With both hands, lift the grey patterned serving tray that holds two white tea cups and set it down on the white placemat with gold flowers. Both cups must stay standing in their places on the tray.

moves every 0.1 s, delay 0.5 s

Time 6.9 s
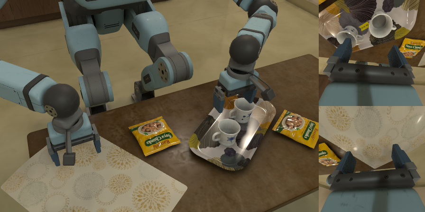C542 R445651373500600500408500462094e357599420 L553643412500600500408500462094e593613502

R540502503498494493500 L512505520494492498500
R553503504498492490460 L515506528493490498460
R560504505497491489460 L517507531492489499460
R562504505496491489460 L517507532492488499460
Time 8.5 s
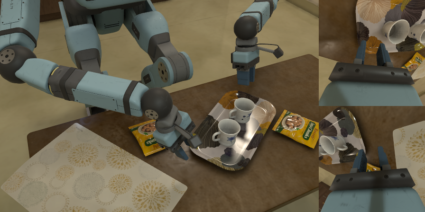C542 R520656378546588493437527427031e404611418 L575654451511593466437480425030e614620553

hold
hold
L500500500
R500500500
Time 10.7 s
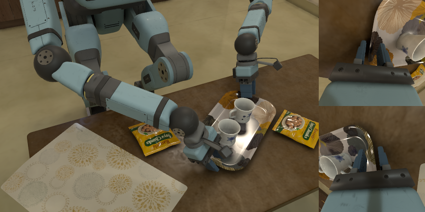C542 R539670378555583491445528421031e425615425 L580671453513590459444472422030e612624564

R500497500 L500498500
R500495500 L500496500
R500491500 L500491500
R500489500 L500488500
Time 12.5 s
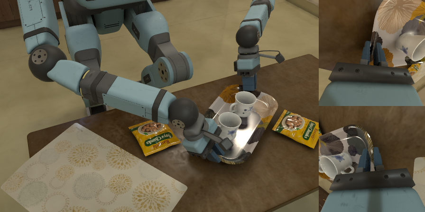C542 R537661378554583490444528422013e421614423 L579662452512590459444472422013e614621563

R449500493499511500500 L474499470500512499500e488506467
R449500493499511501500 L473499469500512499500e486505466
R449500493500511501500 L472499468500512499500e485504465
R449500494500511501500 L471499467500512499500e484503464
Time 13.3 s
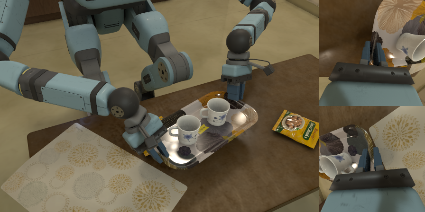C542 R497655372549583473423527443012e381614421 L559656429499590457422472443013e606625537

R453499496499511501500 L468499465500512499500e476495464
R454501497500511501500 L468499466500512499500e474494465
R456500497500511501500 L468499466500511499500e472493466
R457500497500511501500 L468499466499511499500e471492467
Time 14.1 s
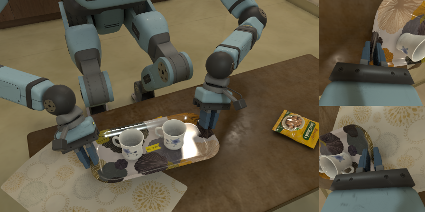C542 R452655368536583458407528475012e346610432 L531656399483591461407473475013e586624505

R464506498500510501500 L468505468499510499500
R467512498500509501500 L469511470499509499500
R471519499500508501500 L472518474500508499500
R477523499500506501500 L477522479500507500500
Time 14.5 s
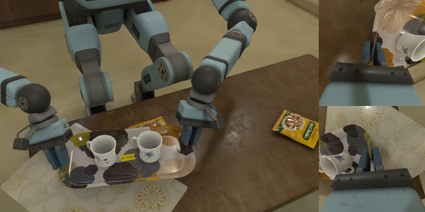C542 R433655367528583452404528491012e333605438 L516656384477590464404472492013e572620490

R486523499500504501500 L485522487499504500500
R493520499 L493519493499502499500
R498513500 L497513497
R500509500500500501500 L499508499
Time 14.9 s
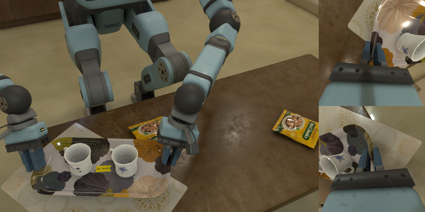C542 R417658366520583448404528507012e325601444 L502659370472591469404472507013e552613477

L501504500
hold
hold
R501501500501500500514 L500501500499500500514
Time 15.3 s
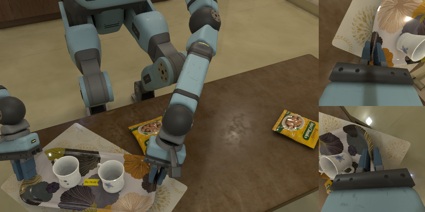C542 R409667366517583447405528513012e323603447 L495668363469590470405472514013e535609472

hold
hold
hold
hold
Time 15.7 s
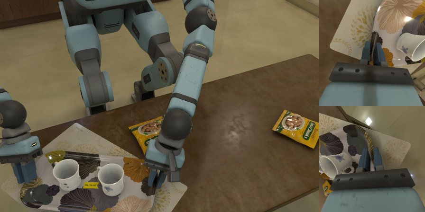C542 R409669366516583446405528514012e323603447 L494670363469590470405472514013e533608471

hold
R499498502 L501497501
R498493504 L503492503
R497485507 L505484505500500500540
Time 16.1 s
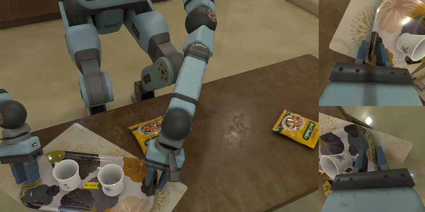C542 R409669366517583447405528514026e324604447 L494670363469590470405472514027e533609472

R497475511 L506475506500500500540
R495468512500500500540 L507468508500500500540e529498504
R494464513500500500540 L507464511501500500540
R493463514500500500540 L507463514501500500525
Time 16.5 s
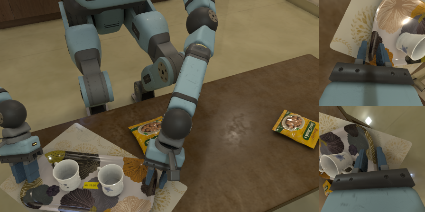C542 R409669366516583447405527514026e323603447 L494669363469590470405472515027e534609472

R492465515500500500540 L507465516
R492471514500500500530 L507472515
R493480512 L506481512
R496489507 L504490508
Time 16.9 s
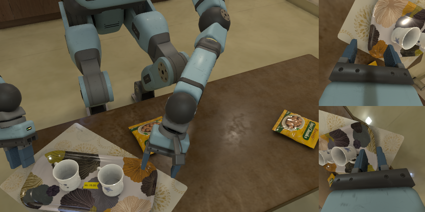C542 R407657371516583447405528514031e319597448 L497657366469590470405473515079e545610474

R498496503 L502496504
hold
hold
hold
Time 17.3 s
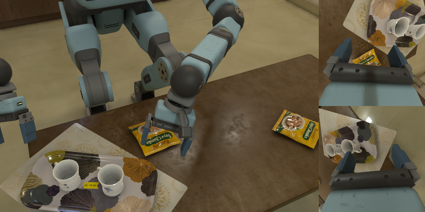C542 R404643378516583447405528514094e312587452 L500643373470590470405473514094e557610477

hold
hold
hold
hold
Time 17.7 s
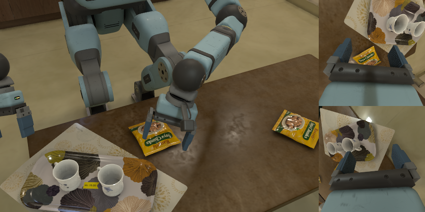C542 R403641379516583447405528514094e310585453 L501642375469590470405473514094e559610478

hold
hold
hold
hold
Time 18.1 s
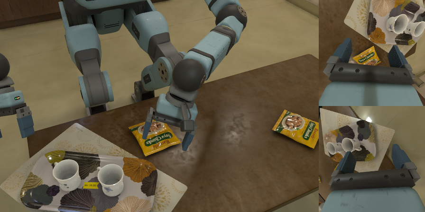C542 R403641379516583447405528514094e310585453 L501642375469590470405472514094e559610478

hold
hold
hold
hold
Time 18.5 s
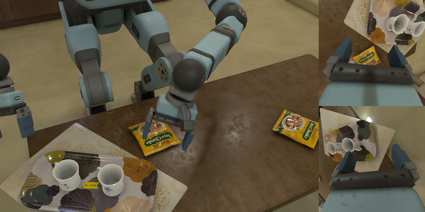C542 R403641379516583447405528514094e310585453 L501642375469590470405472514094e559610478

done
